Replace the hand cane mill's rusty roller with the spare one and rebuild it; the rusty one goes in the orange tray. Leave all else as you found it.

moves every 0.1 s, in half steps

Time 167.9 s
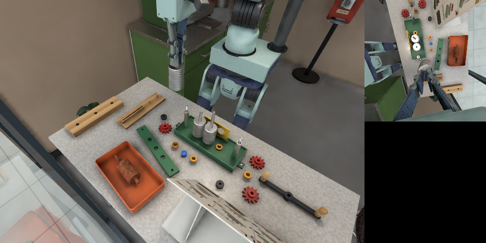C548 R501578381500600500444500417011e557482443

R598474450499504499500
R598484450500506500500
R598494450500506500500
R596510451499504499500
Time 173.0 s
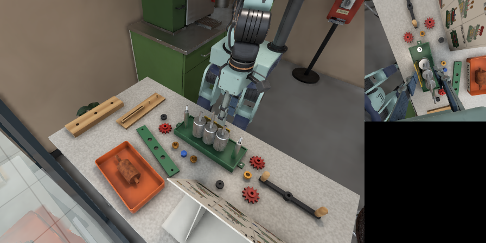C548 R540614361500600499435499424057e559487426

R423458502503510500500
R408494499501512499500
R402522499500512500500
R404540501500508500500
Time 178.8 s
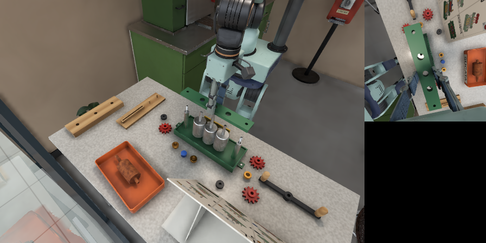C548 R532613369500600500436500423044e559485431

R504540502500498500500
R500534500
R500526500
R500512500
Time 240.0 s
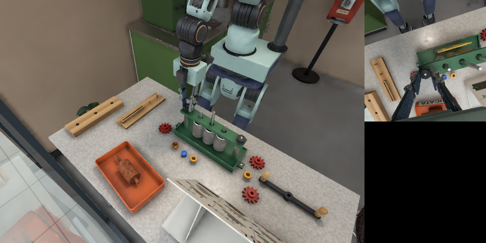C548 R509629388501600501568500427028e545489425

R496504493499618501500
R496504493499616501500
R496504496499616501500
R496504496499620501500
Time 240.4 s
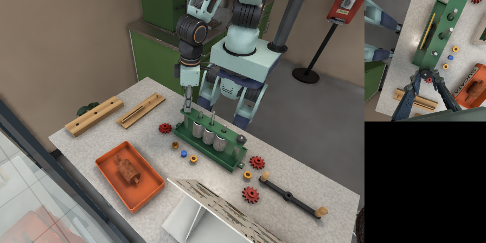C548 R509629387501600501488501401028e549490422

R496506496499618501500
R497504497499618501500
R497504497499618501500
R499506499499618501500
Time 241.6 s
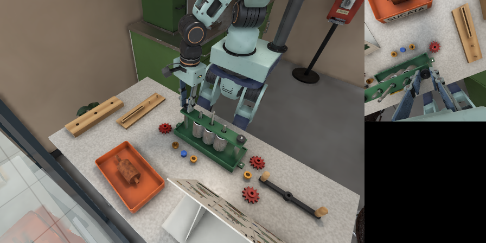C548 R508629387499600500433500574028e564494409

hold
R504506499501500499512
hold
hold
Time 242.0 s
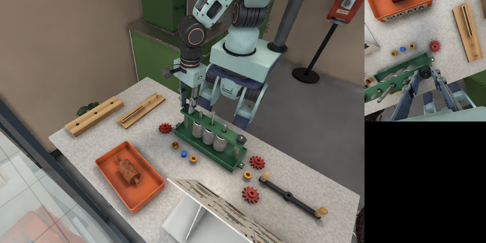C548 R509630387500600501433500574035e564495408

hold
R500498500499474501500
R500500500500428500500
R500500500500396500500
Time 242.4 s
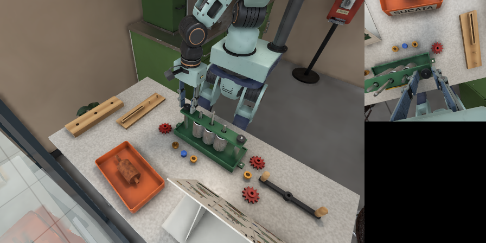C548 R509630387500600500417500555040e562494410

R497500500500386500500
R500498500500384500500
R499498499500384500500
R500500500500386500500
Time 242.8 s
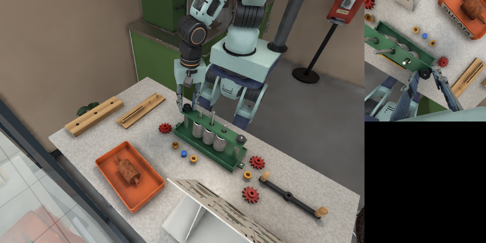C548 R509630387500600500404500472040e556491416

R500500500500384500500
R500500500500384500500
R500500500500384500500
R500500500500384500500
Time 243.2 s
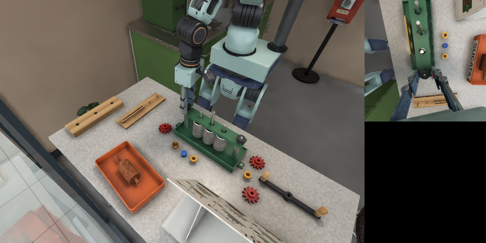C548 R509630387500600500450500413040e550490420

R500500500500384500500
R500500500500384500500
R500500500500384500500
R499500499501384501500
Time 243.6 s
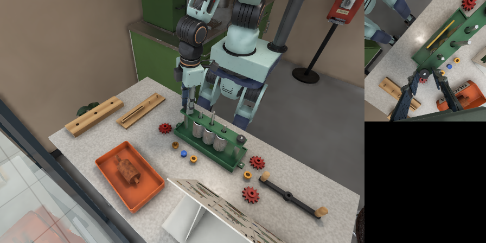C548 R509630387500600500545500411040e546489424

R499500499501384501500
R500500500500386500500
R500500503500386500500
R499500501500384500500
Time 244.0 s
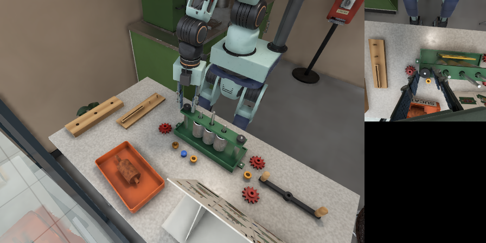C548 R509630387500600500597500477040e542489428

R500500500500382500500
R500502500501384501500
R500502500501384501500
R500500500500384500500
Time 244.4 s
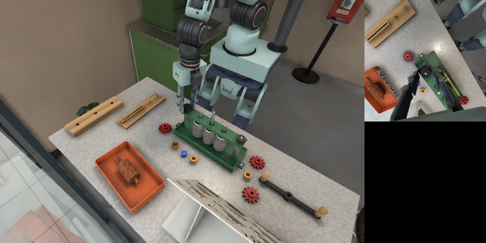C548 R509630387500600500580500561040e537490431

R500500500500384500500
R500500500501384501500
R500500500501386501500
R500500500501384499500
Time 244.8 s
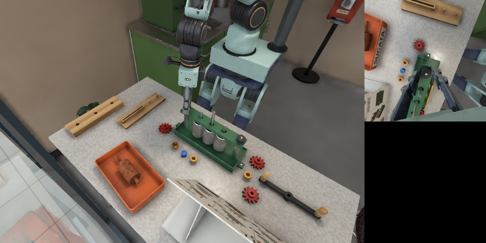C548 R509630386499600500504500600040e533490435

R500500500501384499500
R500502500500384500500
R500500500500386500500
R501500501500412500500
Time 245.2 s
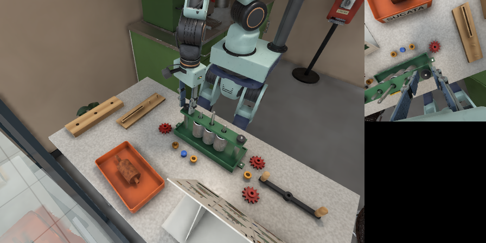C548 R509630386500600500426500567040e527492440

R500500500500458500500
R500500500500490500500
hold
hold
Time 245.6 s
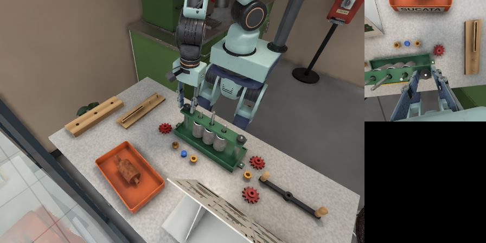C548 R509630386500600500414500552040e526492441

R500500500500500500481
hold
hold
hold
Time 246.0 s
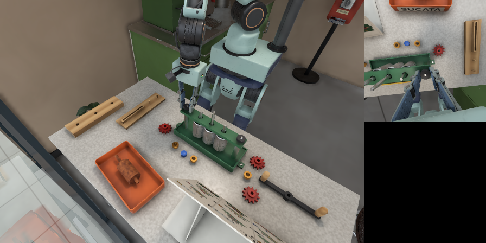C548 R509630387500600500414500552029e526492441

hold
R500500500500500500492
R500500500500526500500
R500500500500574500500
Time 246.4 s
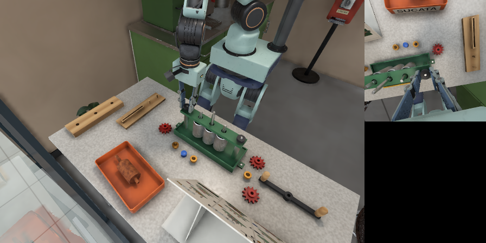C548 R509630387500600500423500564029e526492440

R500500500500606500500
R501500499500614500500
R501500499500614500500
R503500497497618500500
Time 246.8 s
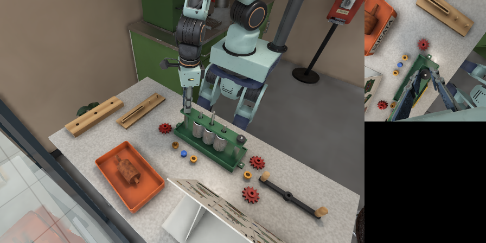C548 R508630387500600501488499599029e531491436

R503500497497616500500
R503500494497616500500
R503500494497616500500
R502500493497616500500
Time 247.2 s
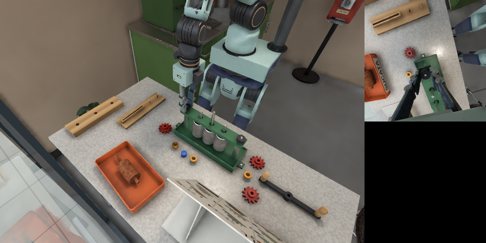C548 R509630388500600501576499565029e536490432

R502500493497616500500
R502500493497618500500
R500500492497616500500
R500500492499614501500
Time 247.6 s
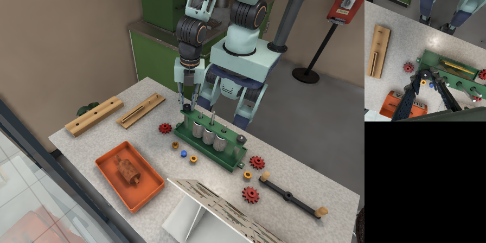C548 R509630388500600501599500483029e541489429

R499500490499616501500
R498500491497618500500
R498500491497616500500
R496500493499614501500
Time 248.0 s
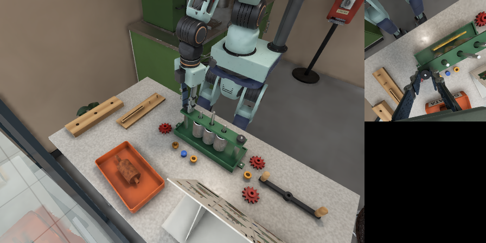C548 R509630387501600501559500419029e545489425

R496500493499616501500
R496500493499616501500
R496500496499616501500e528504477
R496500496499614501500
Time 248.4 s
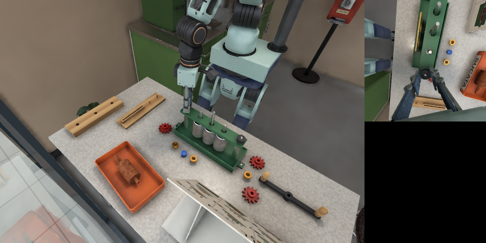C548 R509630387501600500465501406029e549490421

R496500496499616501500
R496500498499618501500
R496500498500618500500
R497500500500614500500
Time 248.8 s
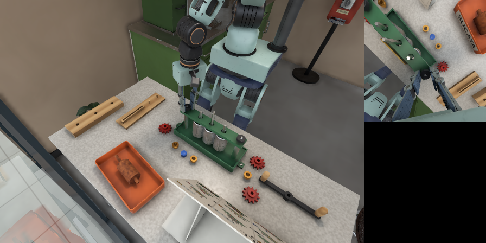C548 R509630387501600500406501467029e555491416

R500500500500616500500
R500500500500616500500
R500500500500616500500
R501500501500616500500
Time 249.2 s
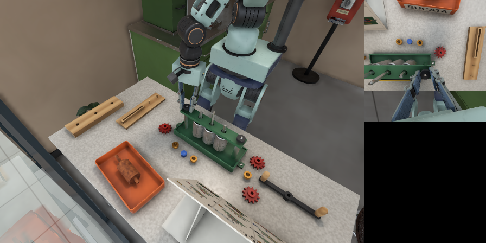C548 R509630387500600500409500541029e560493411

R503500500500590500500
R503500500501544499500
hold
hold
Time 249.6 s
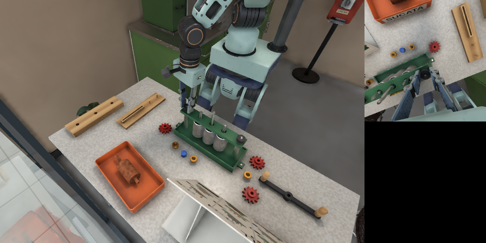C548 R508630387500600500434500575029e564495408

R504500499500498500511
hold
hold
hold
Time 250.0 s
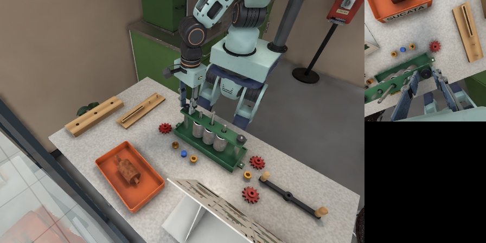C548 R509630387500600500434500575040e564495408

R499500501500492500500
R499500501500452500500
R500500500500408500500
R500500500500386500500
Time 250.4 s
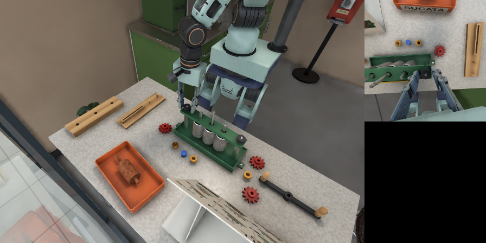C548 R509630387500600500407500537040e561494411

R500500500500384500500
R500500500500382500500
R499500499501382501500
R500500500500386500500
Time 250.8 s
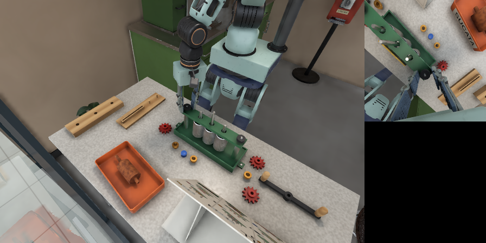C548 R509631387500600500412500452040e555491416

R500500500500384500500
R499498501500384500500
R500498500500384500500
R500500500500384500500
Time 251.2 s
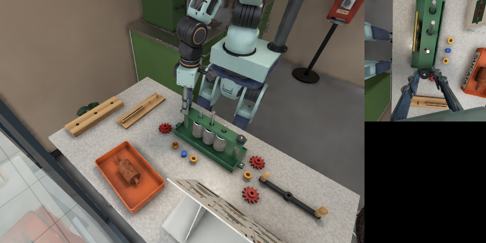C548 R509630387500600500481500402040e550490421

R500500500500384500500
R500500500500384500500
R500500500500384500500
R500500500501384501500
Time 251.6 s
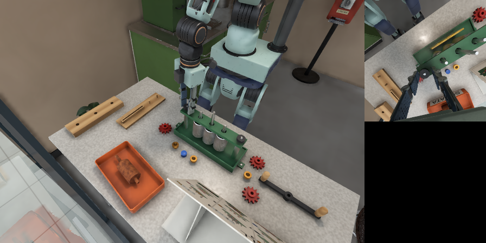C548 R509630387500600500564500423040e545490425

R500500500501384501500
R500500500500384500500
R500500500500384500500
R500500500500384500500
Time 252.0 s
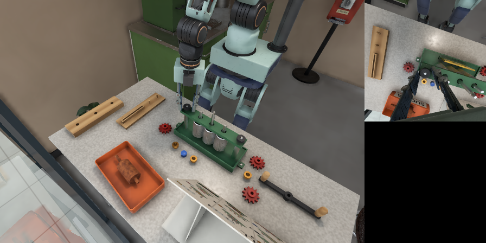C548 R509630387500600500599500489040e541489428

R500500500500384500500
R499500501500386500500
R500502500501386501500
R500502500501384501500
